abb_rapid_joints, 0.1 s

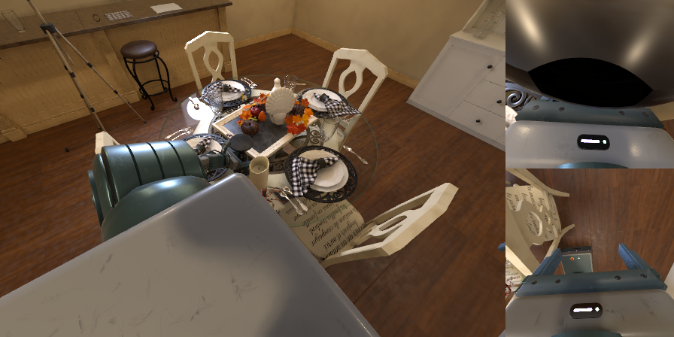R joints 48 0 67 0 -116 0, 725 -239 1084, 0 0 -100, 0 -100 0, 110. L joints -23 48 74 -19 10 68, 449 645 844, 87 5 -50, 6 -100 0, 85. Torso joints 915. Camera 97 64 1619, 35 51 -79, 82 -57 0
T_ROB_R: MoveAbsJ [48.2,0.0,67.5,0.0,-115.5,0.0], vmax, fine, tool0;
T_ROB_R: g_MoveTo 110.0;
T_ROB_L: MoveAbsJ [-22.6,47.9,73.9,-19.0,9.7,67.7], vmax, fine, tool0;
T_ROB_L: g_MoveTo 85.0;
Set_torso [915.2];

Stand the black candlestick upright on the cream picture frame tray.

T_ROB_R: MoveAbsJ [48.2,0.0,67.4,0.0,-115.5,0.0], vmax, fine, tool0;
T_ROB_L: MoveAbsJ [-22.7,47.9,73.9,-19.4,9.7,68.2], vmax, fine, tool0;
T_ROB_L: g_MoveTo 45.0;
